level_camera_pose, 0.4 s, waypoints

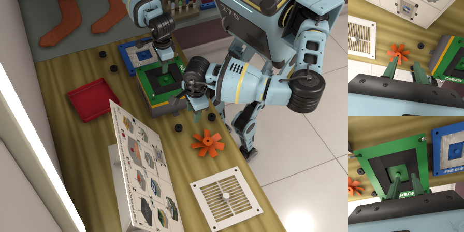R -40 1099 1034, 0 100 1, -38 -1 93, 29. L 68 1055 776, 0 100 0, -38 0 92, 43. Base. Camera 1240, 0 81 59, 100 0 0
R490775509500600501462499593029 L517764444500600500462500592043 B500500500

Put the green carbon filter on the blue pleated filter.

R493782503499600501461499592029 L517764444499600501463499593043
